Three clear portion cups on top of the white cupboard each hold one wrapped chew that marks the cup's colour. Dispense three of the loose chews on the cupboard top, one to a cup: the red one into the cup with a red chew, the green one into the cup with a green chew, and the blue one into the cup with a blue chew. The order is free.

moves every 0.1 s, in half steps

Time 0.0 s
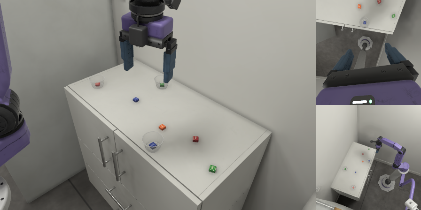C537 R495574374499600505588503453094e434504347

R500500500500500500496
R499506508502500498500
R496514518504502496485
R492526537507504493500
R488542559511506489484
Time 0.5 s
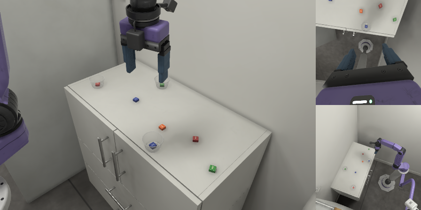C537 R494578381503600509587502451068e433504348

R484552575515506487500
R484556581516506486488
R484558583516506486500
R482556583518506486500
R482556583518506486500
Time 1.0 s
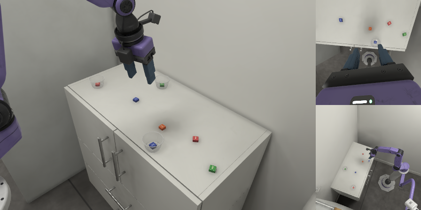C537 R489594403517596523584498446055e432505355

R482556583518508486500
R484556583518508486500
R484558583520506486500
R482558583520506486500
R484558583518506486500e501538564
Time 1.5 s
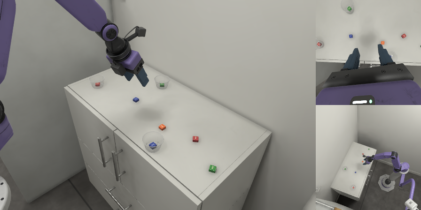C537 R485608423530589535580497441055e434510369

R484558581517506488500
R484560579519506488500e519542568
R484560579520506486500e525546573
R484562577520506486500e512556576
R484562577519504488500
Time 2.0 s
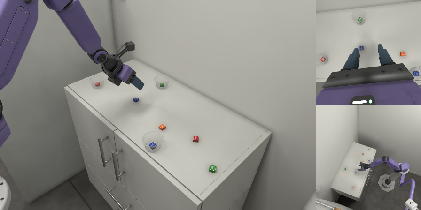C537 R479627447543576549576498435055e437524389

R485560573517504490500
R488550557515504491500
R492534537511502493500
R496518520
R499506508502500498500
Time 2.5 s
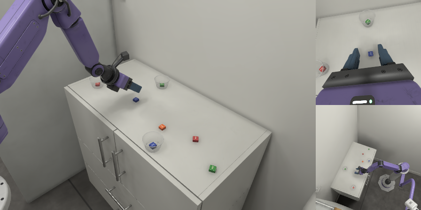C537 R477637458549568555575500433055e436537401

hold
hold
R500502500500500500490
R504514502
R508530505500500500487
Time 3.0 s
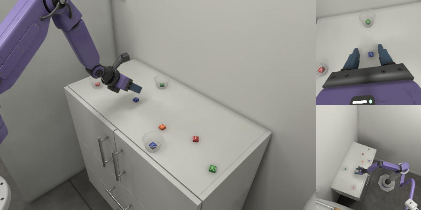C537 R478639459549567555574500433045e436539402

R509550507
R511560509500498500500
R507550507
R502532502
R500516500
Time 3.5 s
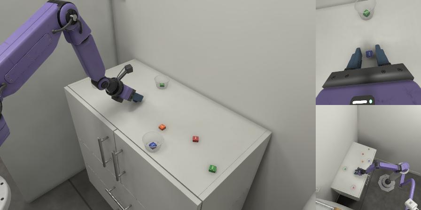C537 R479651461549567555575500434042e440550407

hold
hold
R500500500500500500475
hold
hold
hold
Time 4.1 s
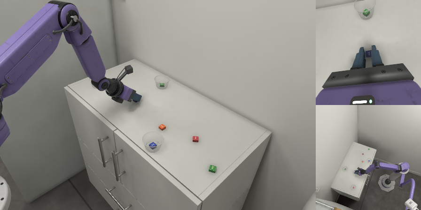C537 R479652461549567555575500434020e440551407

hold
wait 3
R502486498500502502500
R503472494498506502500
R509462475498518504500
R513456453497528506500
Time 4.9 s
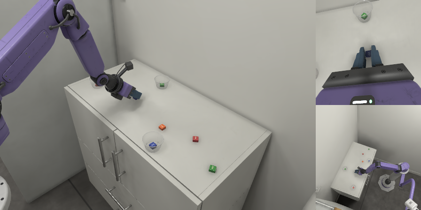C537 R480647458551569551571501429020e439545405

R519460436495532506500
R522470422495534506500
R523480416498536504500
R523486414498536502500
R523490414498536502500
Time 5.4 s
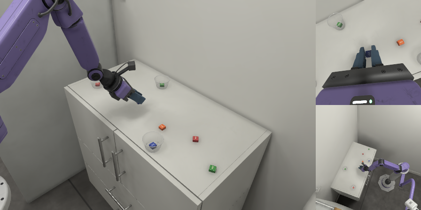C537 R486639437561572531544501410020e438535398

R523492412498536502500
R523494412498536500500
R521496412498536498500
R521498412498536496500
R523500414498536496500
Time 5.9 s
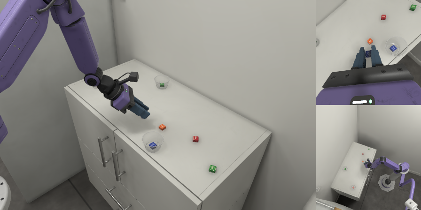C537 R492637413569572508512500401020e442531393

R521500416498534496500
R518502423500530496500
R514502443500524496500
R508502465498516496500
R504502484
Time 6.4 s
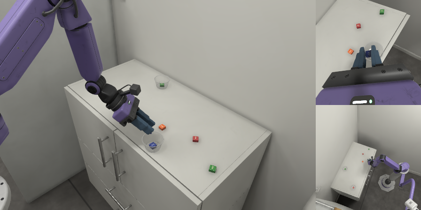C537 R496637395571570490486500401020e447532390

hold
hold
hold
R506506497
R513514491e507514491
R515528489e505528488
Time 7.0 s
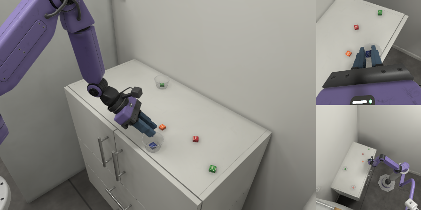C537 R498639393571569490486500401020e448533389

R511538491e503538492
R505534494e502534496
R500524498502500500510e500524500
R500512500502500500504e500512500
R500504500500500500500
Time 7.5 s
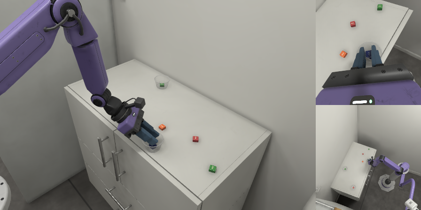C537 R499647392571569490486500401030e448541388

hold
hold
hold
hold
R500484500
R504468498500502500509e499470494
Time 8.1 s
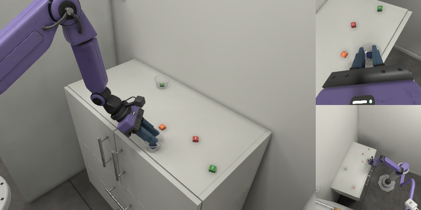C537 R499645392571569490486500401024e448540388

R532464483500506500500
R562468466500512500518
R581478456500516498500
R591488451498516498500
R596496447498518498500
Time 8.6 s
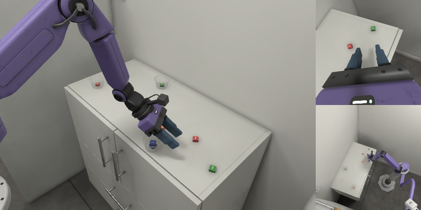C537 R519638381570569480473500404042e457535380

R596500449500518498500
R591502451500516498500
R583504454498514496500
R562504466498512496500
R538502478500508498500
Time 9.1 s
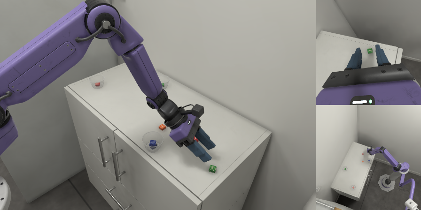C537 R540639370568567470460500408042e472541373

R519500490
hold
hold
hold
hold
R504514498
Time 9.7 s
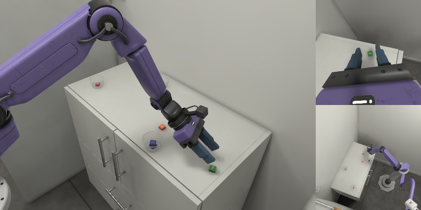C537 R542639369568567470460500408042e473542372

R510528497500498500500
R517544494
R519552492500496500500
R513546495
R504530496
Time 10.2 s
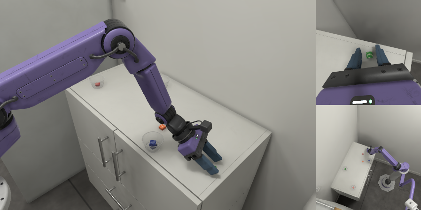C537 R545651368569567472462500408042e479551372

R500514500
R500504500
hold
R500500500500500500475
hold
hold
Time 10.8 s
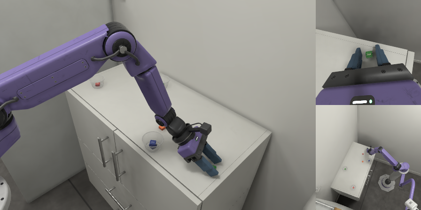C537 R545652368569567472462500408028e479553372

hold
hold
hold
R500486504500498500500
R497470512500494502500
R488460541499482506500
